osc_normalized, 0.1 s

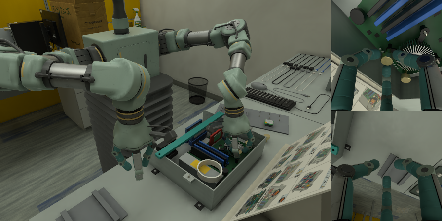R 496 -303 184, 0 0 -100, 1 -100 0, 32, tips 0 -24 146, 21 12 147, -21 12 147. L 588 63 64, 23 4 -97, -97 11 -22, 27, tips 0 21 146, 19 -11 147, -19 -11 146. Base. Camera 840 -520 587, -63 59 -51, 69 72 -2

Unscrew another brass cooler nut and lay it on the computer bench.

[0.000, 0.000, 0.000, 0.000, 0.000, 0.000, 0.55, 0.000, 0.000, 0.000, 0.000, 0.000, 0.000, 0.000, 0.000, 0.000, 0.000, 0.000, 0.000, 0.000, 0.000, 0.000, 0.62, 0.000, 0.000, 0.000, 0.000, 0.000, 0.000, 0.000, 0.000, 0.000, 0.000, 0.000, 0.000]
